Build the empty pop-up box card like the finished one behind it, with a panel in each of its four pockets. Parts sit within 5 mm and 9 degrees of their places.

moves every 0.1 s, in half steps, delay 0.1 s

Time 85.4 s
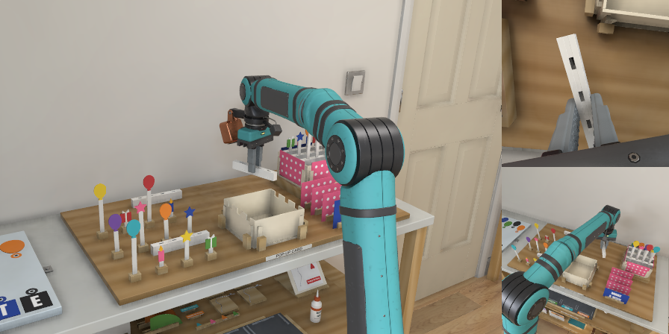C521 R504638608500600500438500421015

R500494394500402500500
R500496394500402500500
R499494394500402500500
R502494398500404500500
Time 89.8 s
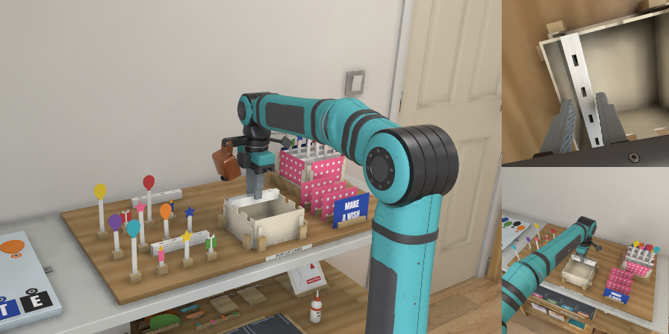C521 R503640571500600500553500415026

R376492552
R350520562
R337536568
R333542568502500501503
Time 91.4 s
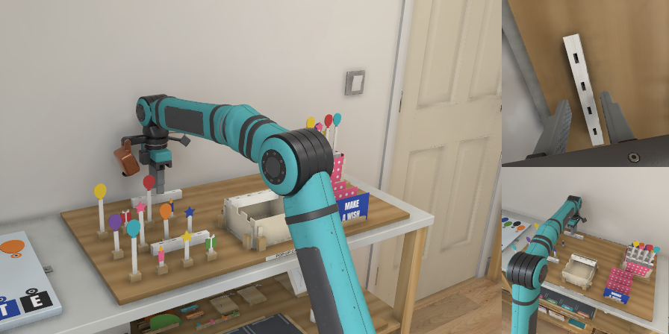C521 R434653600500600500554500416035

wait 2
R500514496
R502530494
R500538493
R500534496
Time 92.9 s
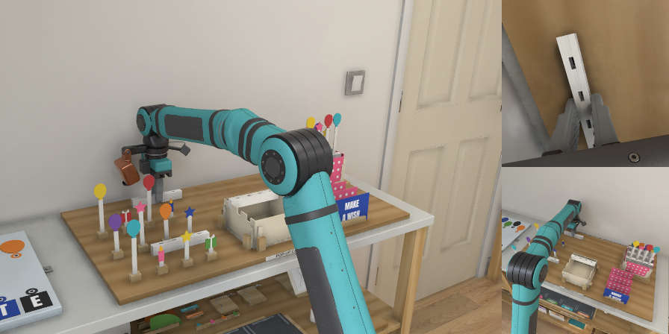C521 R434659599500600500554500416015

hold
R507462493
R517430487
R550400470
R586398455
R621418437
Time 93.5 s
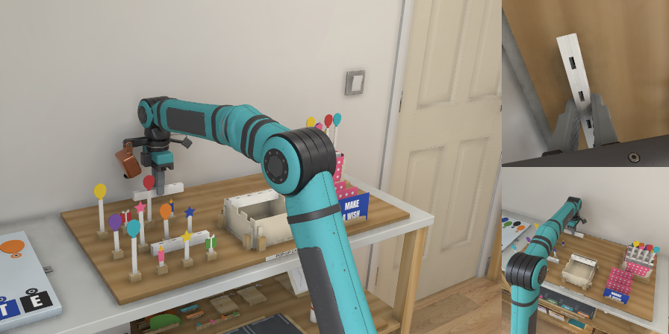C521 R437652598500600500554500416015

R644440426
R657460417
R662468416
R663470414
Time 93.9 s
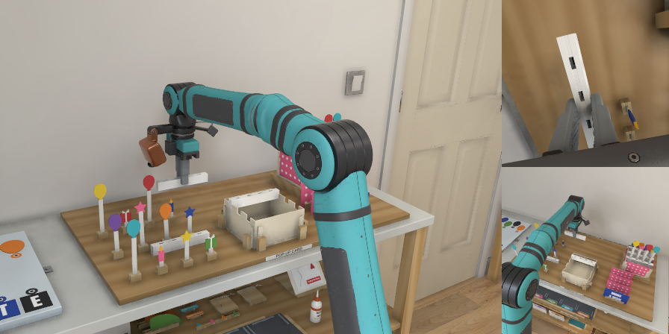C521 R457641588499600500554500416015

R663472414
R662472416
R662472416
R652478421
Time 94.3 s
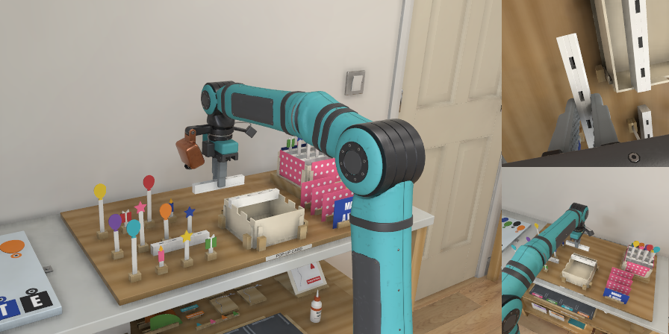C521 R483636575499600500554500416015

R639488427
R604514445
R567538465
R532538483
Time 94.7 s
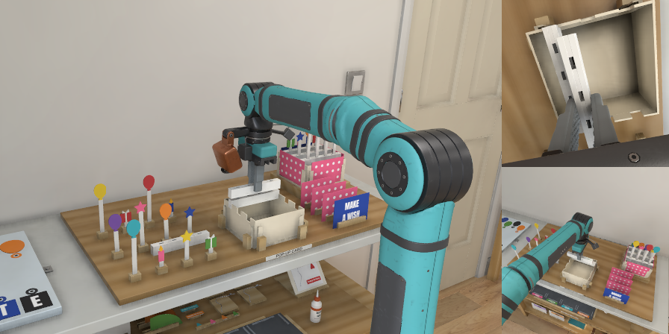C521 R504634564499600500554501416015

R513524491
R505506496
hold
hold
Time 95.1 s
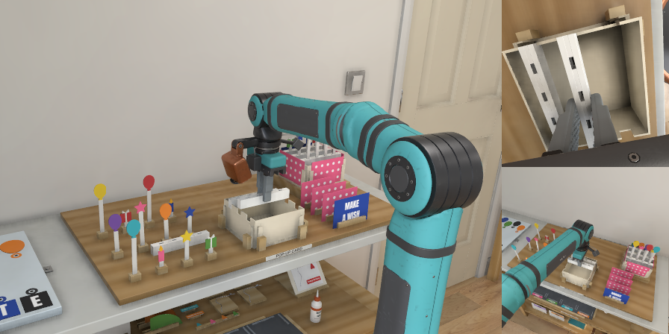C521 R510640561500600500554500416015

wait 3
R499506497
R500512500
R500514500
hold
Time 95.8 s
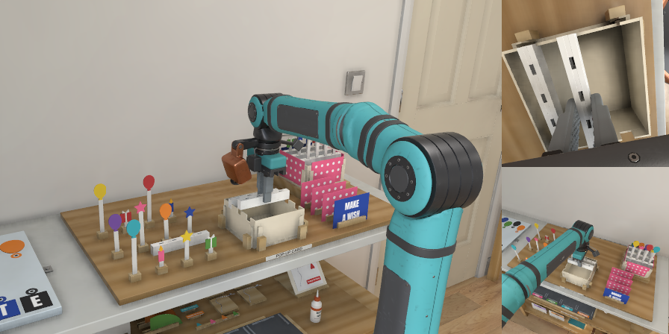C521 R510640561500600500554500416015

hold
hold
hold
R500506496
R500514496
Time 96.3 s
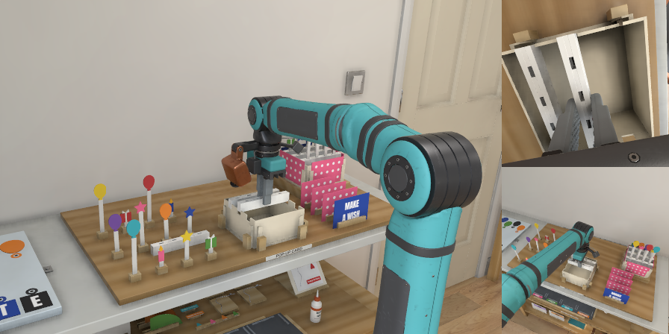C521 R510642561500600500554500416015

R500516496
R499508497500500500511
hold
hold
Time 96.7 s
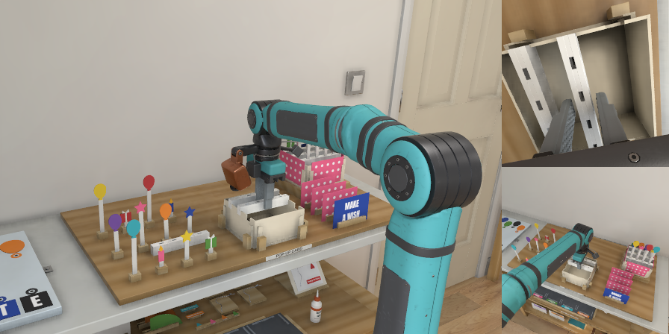C521 R510644561500600500554500416026

hold
R501494498
R499470497
R494444494
R473434483502500504500
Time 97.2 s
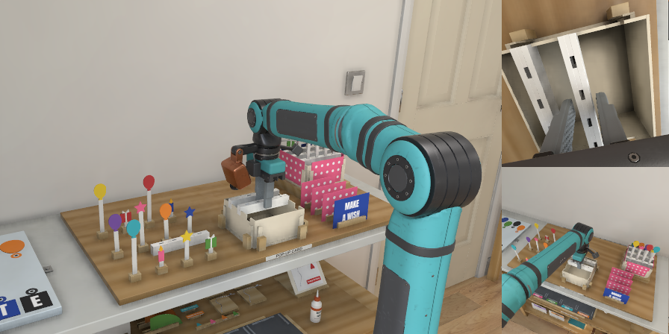C521 R509644561500600499554500416026

R445440467505500508500
R409458449507498511500
R382470435508498514500
R363480425508498517500
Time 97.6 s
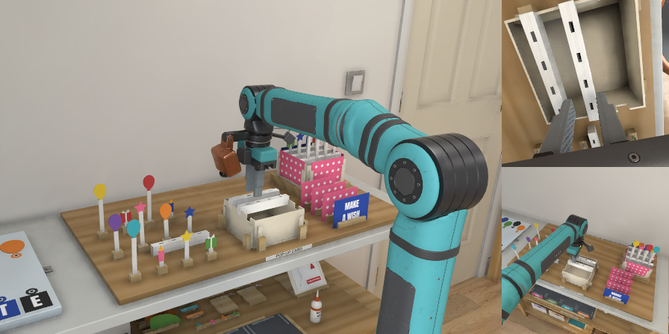C521 R500634556496600502554504416026

R356482420510498518500
R353484418509498520500
R357486420509498520500
R372502429507498519500
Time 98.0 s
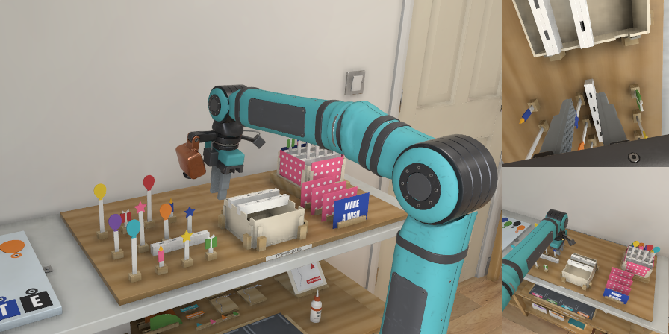C521 R478631544487599507554513417026

R393526441506498516500
R429568459
R459602476503498507500
R482612488
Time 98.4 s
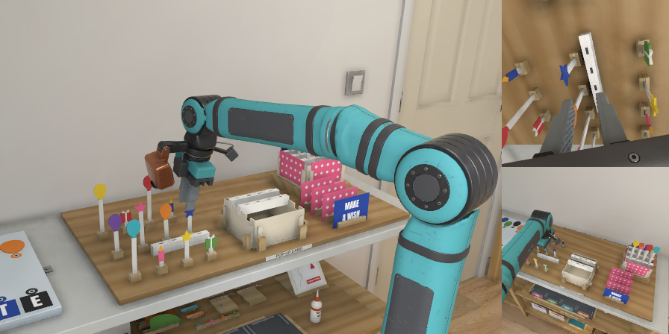C521 R461636536480597510553520418026

R493598496
R499562497
hold
R503510499
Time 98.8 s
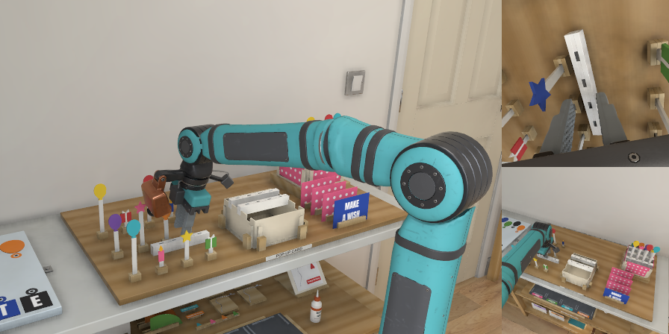C521 R460651535479597510554520418026

hold
hold
R501498498
R501506498
R500520500
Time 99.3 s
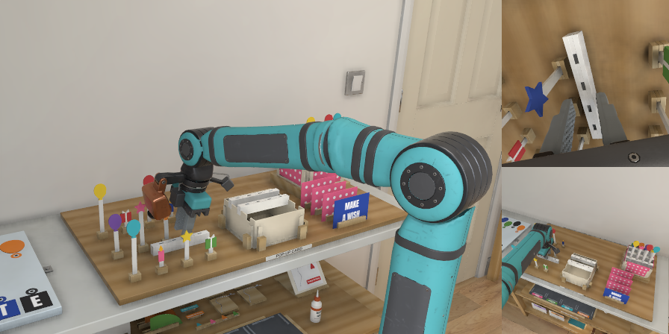C521 R460652535479597510554520418026

R502532501
R502534501
R502526501
R501514498
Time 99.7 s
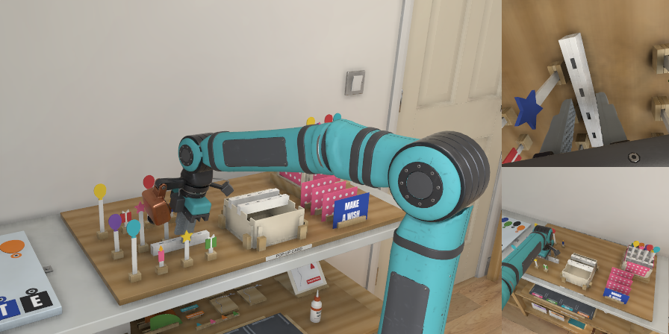C521 R460656535479597510554520418026

hold
R501500498
hold
R501498498500500500486
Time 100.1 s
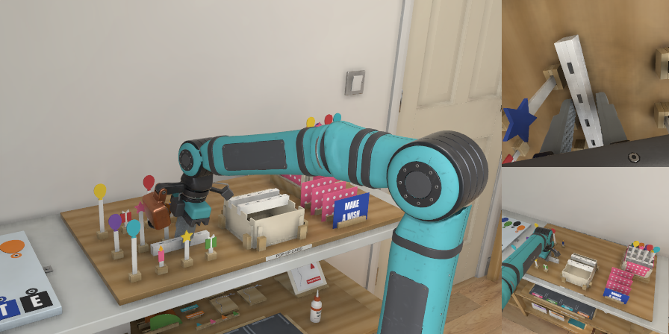C521 R460658535479597510554520418026

hold
hold
hold
hold
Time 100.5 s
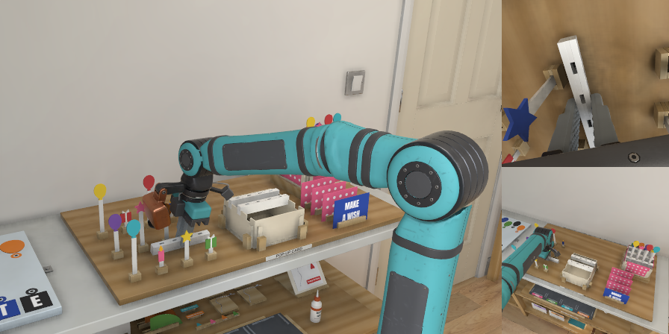C521 R460658535479597510554520418015

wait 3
R502500501
hold
hold
R504468501
R508436503
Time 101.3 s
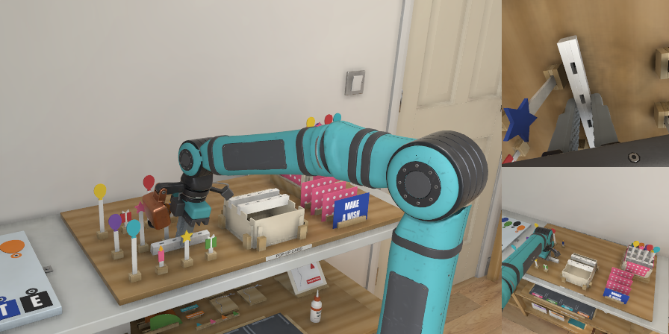C521 R460658535479597510553520418015

R523392505498500499500
R543370511497500498500
R577374521493500496500
R609394530492500495500
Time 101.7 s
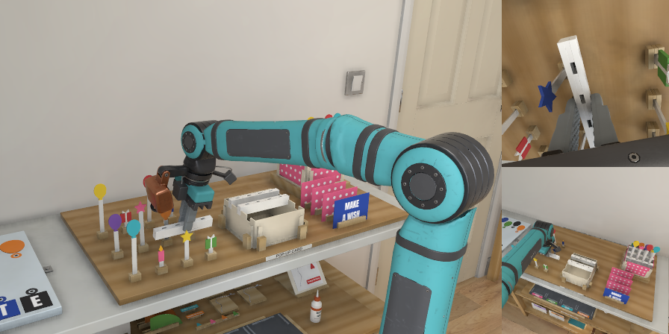C521 R462646536479597510554519418015

R637434539488502492500
R651466544487502491500
R659494546485502490500
R660510546486502489500
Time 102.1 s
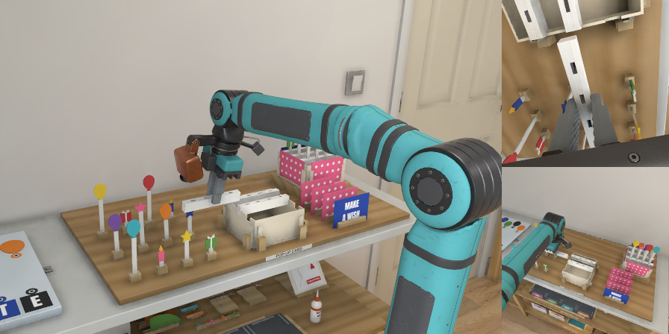C521 R481632542482598504554513417015

R657520544486502489500
R647522542488502490500
R617528532
R580530523493500493500
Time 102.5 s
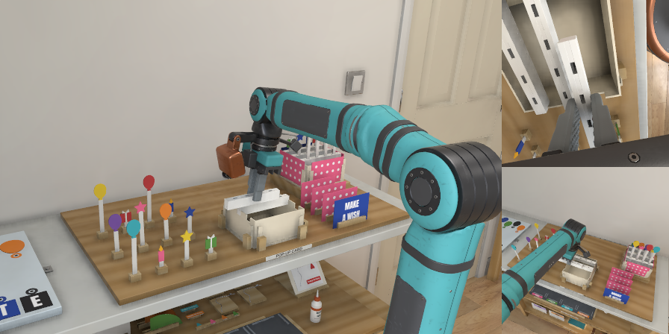C521 R505634549487599497554504416015

R545526512496500495500
hold
hold
hold
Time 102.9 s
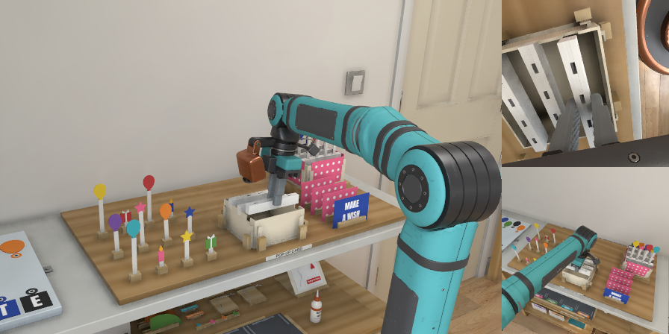C521 R516638552490599493553500416015

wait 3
R501498498
hold
hold
R502508497
R503516495500498500500
R503518495
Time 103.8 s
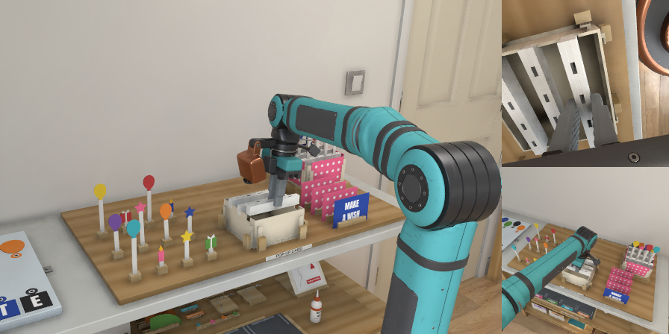C521 R516639552490599494553500415015

hold
hold
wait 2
R501506498
R501514498
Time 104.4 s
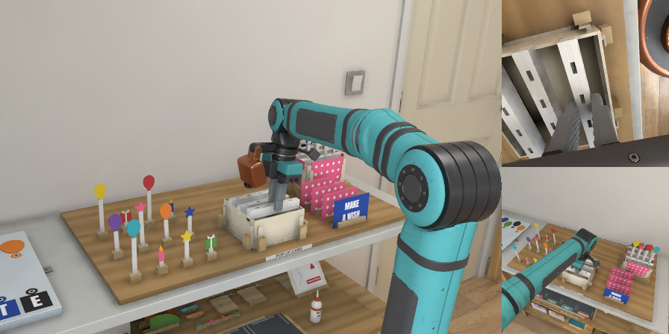C521 R516641552490599493554500416015

R501514498
R501508498500500500511
hold
hold
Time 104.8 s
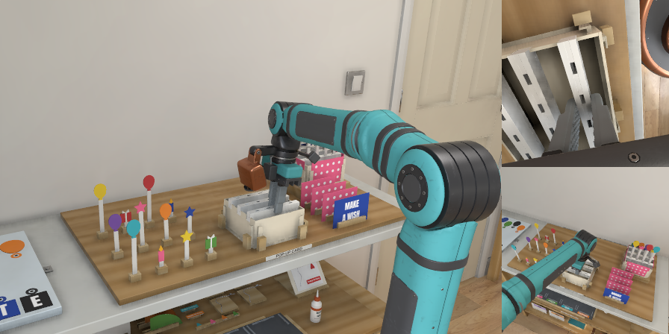C521 R516643552490599493554500416023

hold
R501492498
R509470501
R523446508501500498500
R560442522502500497500
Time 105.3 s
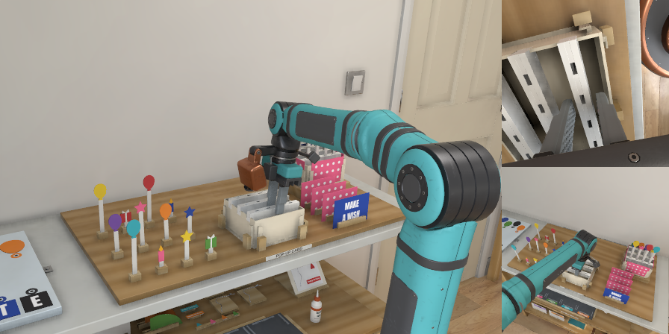C521 R516643552490599493554500416026

R596456535503500495500
R631478551504500493500
R653496558505500492500
R666504564506500490500
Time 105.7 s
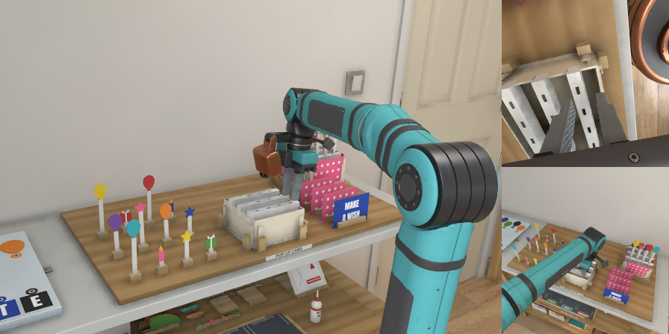C521 R528635557492600494554500416026

R670508564506502490500
R664512563506502490500
R650518555506502490503
R614534541505500492500
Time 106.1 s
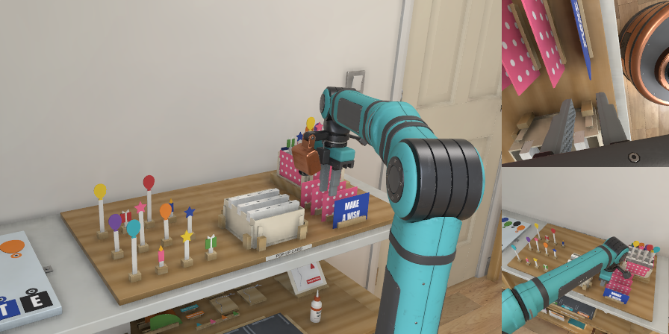C521 R554636568496600498554500416026

R576544526
R537540512
hold
R506508499
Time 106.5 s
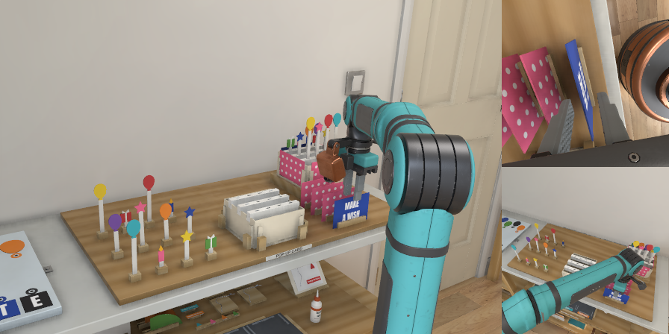C521 R569642573499600500554500416029

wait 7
R499496497
hold
hold
R498496499500500500492
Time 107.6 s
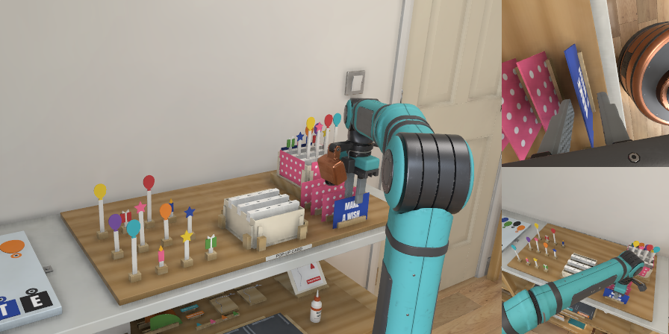C521 R570644574500600500554500416029

R500496500500500500471
hold
R500496500
hold
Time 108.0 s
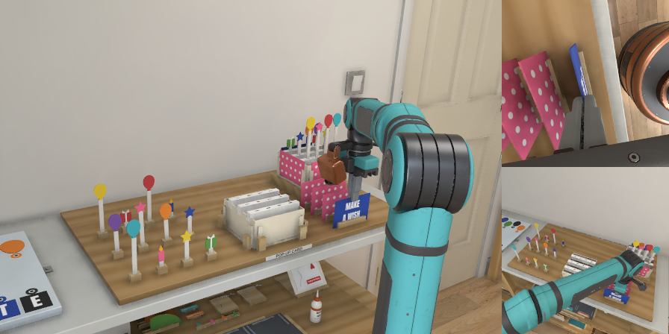C521 R570644574500600500554500416001

R499492497
R499464497
R494432494
R476398482
R450384466
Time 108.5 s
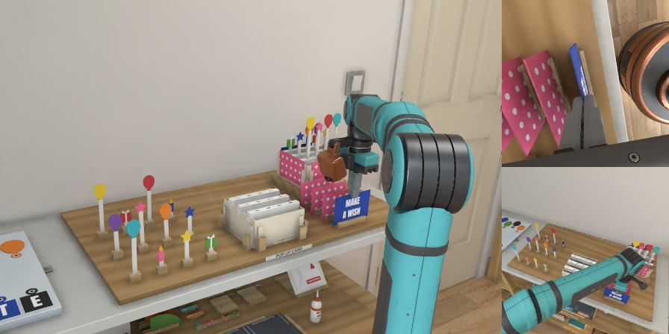C521 R569640574500600500554500416001

R415400444
R385426427
R364454416
R355468411
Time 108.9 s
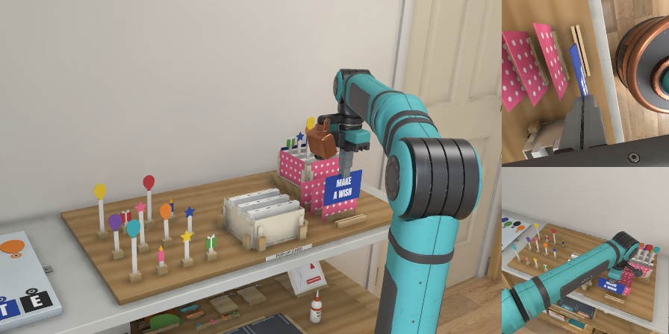C521 R558624567500600500554500416001

R352476409
R355482408
R368494417
R390510431
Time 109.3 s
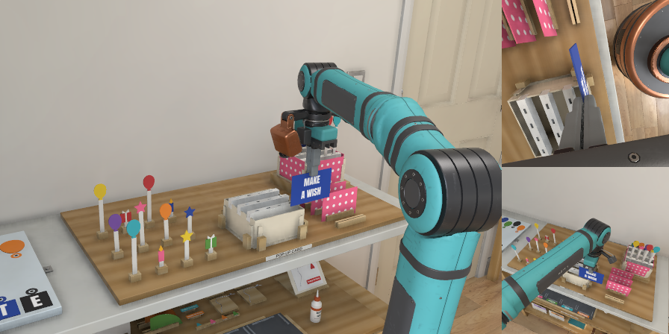C521 R535619554501600500553500416001

R426534453
R456550472
R482546487
R494528494
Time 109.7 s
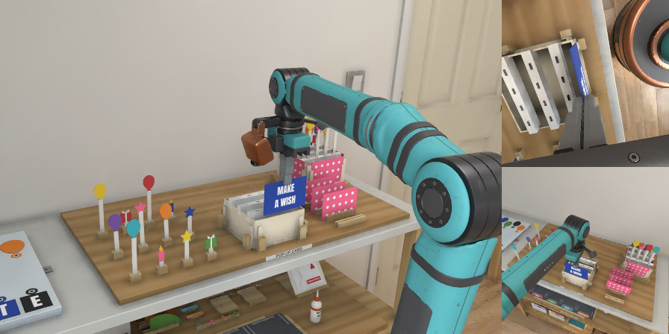C521 R522622545501600500554500416001

hold
hold
hold
R497500501
R496502502
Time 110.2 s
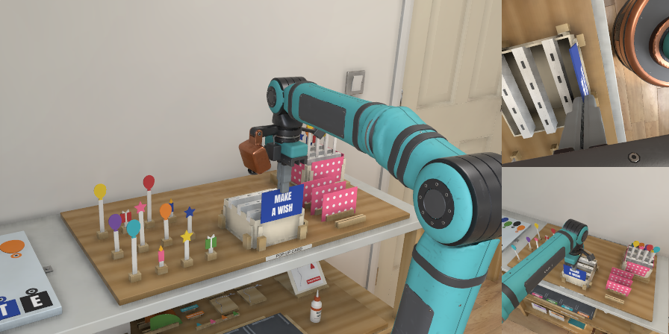C521 R520627544500600500554500416001

R496508502
R499512502
R501518498
R501518498
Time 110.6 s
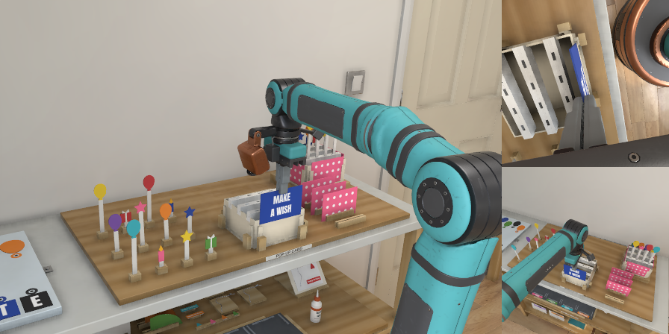C521 R519628545500600500554500416001

R502514497
hold
hold
R501498498
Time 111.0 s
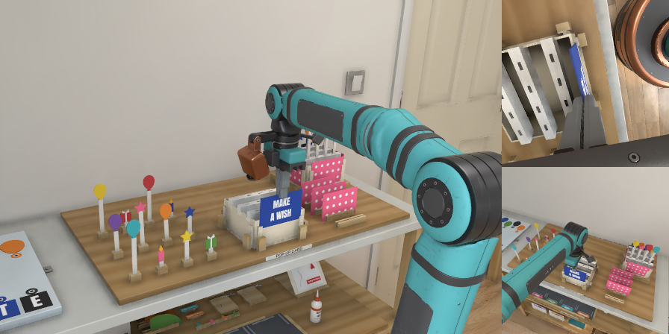C521 R519631545500600500554500416001

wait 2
R501522498
R501544498
R501564498
R501566498
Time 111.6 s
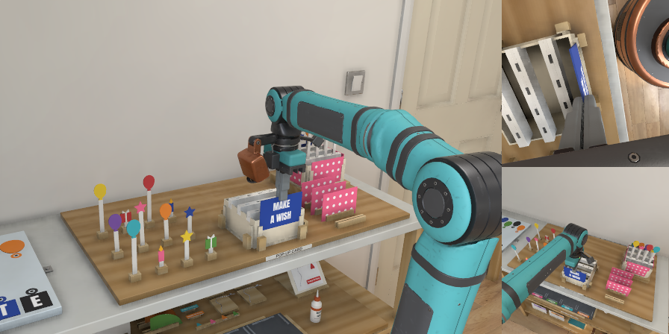C521 R519632545500600500554500416001

R502548497
R502526497500500500513
hold
hold
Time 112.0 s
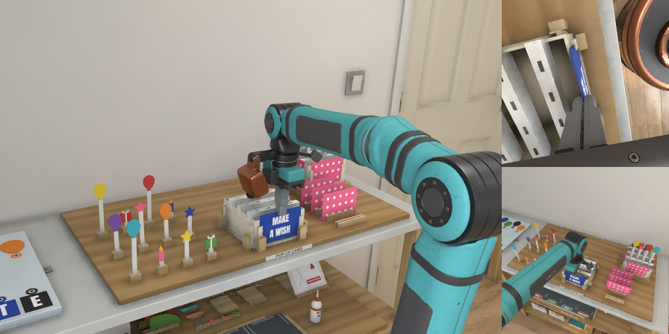C521 R520642545500600500554500416004

hold
R501494498
R505472503
R515448510500500500503
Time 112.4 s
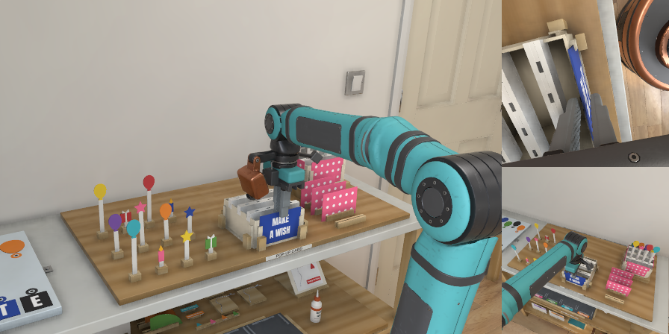C521 R520642545500600499554500416014

R539440532
R564448552
R593474578500500500503
R612494592500500500506
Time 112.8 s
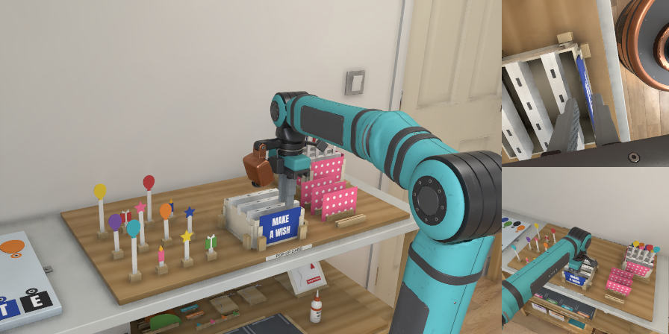C521 R524635549500600499554500416017

R623508601
R627514606501500498500
R628516608
R627516606501500498505
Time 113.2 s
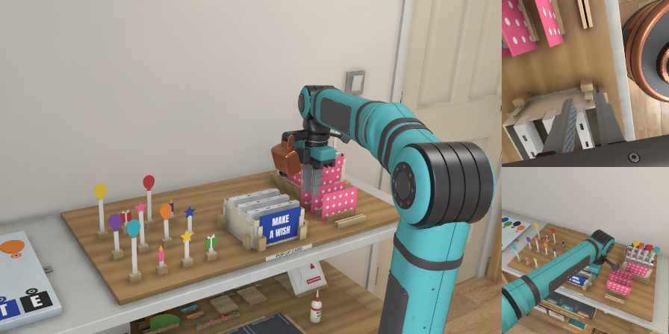C521 R542635564499600499554500416023

R621518601
R610520591
R585532568
R556540543
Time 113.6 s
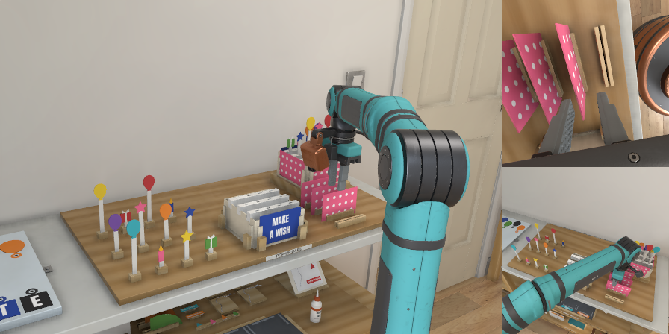C521 R559637579499600499554500416028

R529534521
R512520508
hold
hold
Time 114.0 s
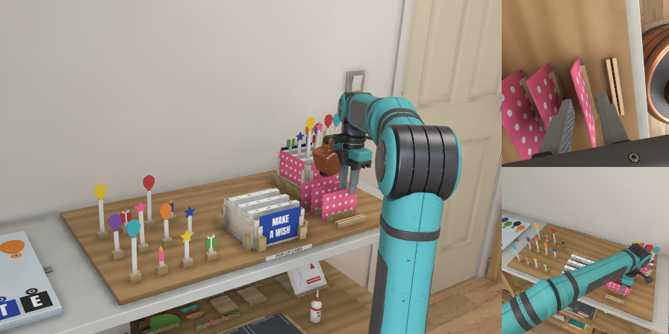C521 R568643586500600499554500416028

hold
R500498500501500498493
R500498500501500498472
hold
